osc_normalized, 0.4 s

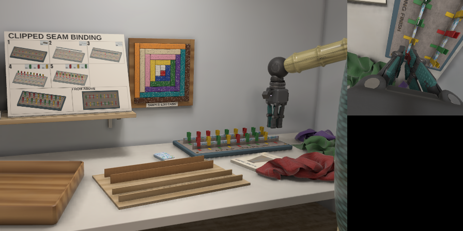R 859 -384 883, 0 0 -100, 100 -10 0, 11. Base. Camera -306 699 1200, 87 -46 -19, -46 -89 2

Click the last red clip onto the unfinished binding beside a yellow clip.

[0.036, -0.084, -0.068, 0.000, 0.000, 0.000, 1.00, 0.000, 0.000, 0.000]
